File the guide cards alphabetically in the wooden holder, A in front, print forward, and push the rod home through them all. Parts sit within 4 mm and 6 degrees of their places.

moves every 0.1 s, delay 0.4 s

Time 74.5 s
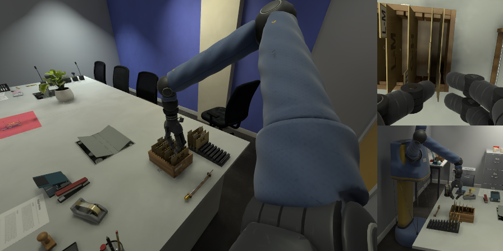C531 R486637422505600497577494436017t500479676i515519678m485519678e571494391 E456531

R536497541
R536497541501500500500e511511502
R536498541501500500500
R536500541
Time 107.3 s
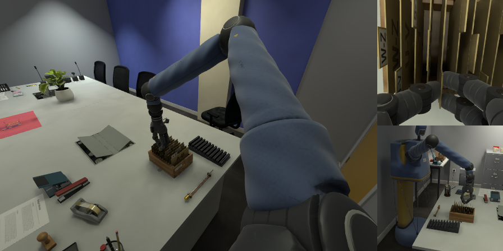C531 R460648433504600496576494435000t500491676i515509677m485509678e542502398 E456531

R500494499t500498500i500501500m500501500
R500490498t500498500i500503500m500503500
R500481498t500498500i500504500m500504500
R500474498t500492500i500508500m500508500
R500471498t500490500i500509500m500509500
R500474499i500506500m500507500e503493496
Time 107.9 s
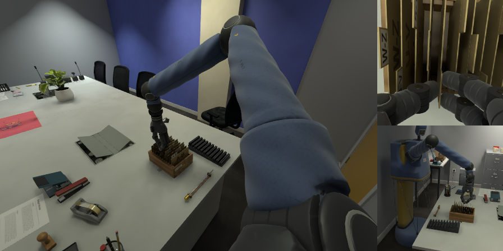C531 R460647433504600496576494435000t500488677i515511678m485511678e543502398 E456531

R500483499e501498499
Rm500501500
hold
hold
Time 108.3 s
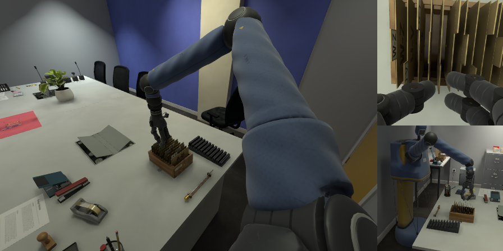C531 R460637433504600497576495435017t500480677i515519678m485519678e545496396 E456531

Ri500501500m500501500
Rt500490504i500511504m500510504
Rt500471507i500533507m500532507
Rt500444504i500550504m500549504
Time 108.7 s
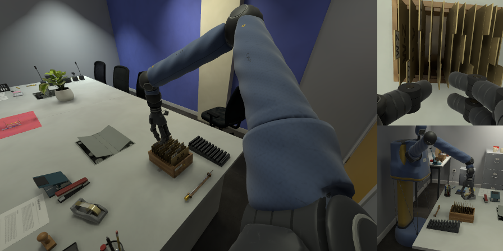C531 R460635433504600496576494435020t500478677i515520678m485521678e545496395 E456531

Rt500441497i500559497m500559497
Rm500543493
Rt500479494i500524494
Rt500492497
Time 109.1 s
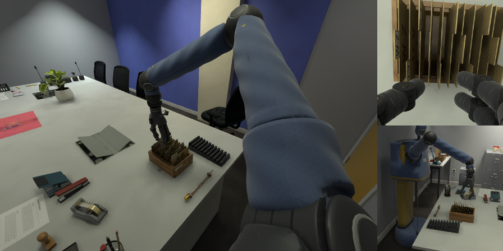C531 R460635433504600496576494435073t500451684i515548685m485547685e545496395 E456531

Rm500503499
R501498498500501500500t500502499i500498499m500497499
R506498493500510500500t500511500i500489500m500488500
R513498486501520500500t500512500i500488500m500488500
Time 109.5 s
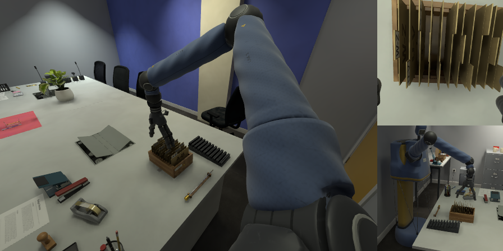C531 R460635433504600496576494435152t500409677i515589679m485589678e545496395 E456531

R521499478502528499500t500511500i500489500m500488500
R527499473502533499500t500508500i500489500m500489500
R529498470501536499500t500506500i500489500m500489500e541515501
R529498470501538500500t500505500i500489500m500489500
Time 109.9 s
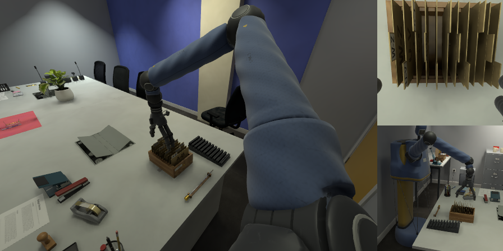C531 R463635430504600496566495425140t500418677i515580679m485580678e550496395 E456531

R529499470501540499500t500506500i500489500m500489500
R529499470501542499500t500507500i500489500m500489500
R528499470501544499500t500508499i500489500m500488500
R529499470501545499500t500509499i500489500m500488500e539520496
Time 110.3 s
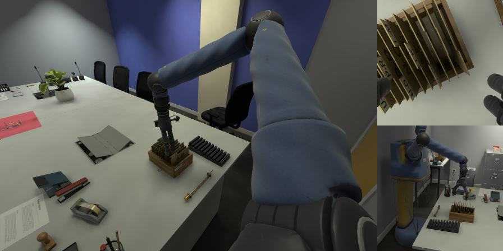C531 R474635419503600497522497402118t500426677i515568678m485567678e567501395 E456531

R529502470501546499500t500509499i500489499m500488498e538523496
R528505470501546499500t500509500i500488495m500488493e536525496
R526511471501546499500t500509500i500488489m500488487e532524496
R524516473501546500500t500509500i500487483m500488484e526517494
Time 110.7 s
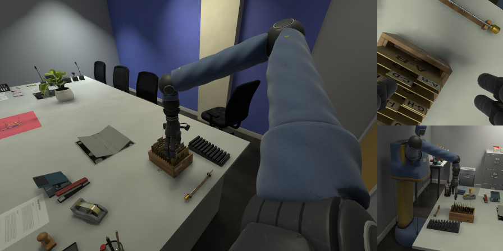C531 R486635407502600498460499408096t500435677i515555678m485554678e583507393 E456531

R522522475500545500500t500510498i500489486m500489488e520510494
R519525477500544500500t500512491i500489492m500490494e517514497
R515530479500543500500t500512487i500489497m500490498e514522501
R513534482500541500500t500512485i500495500m500495500e511527503
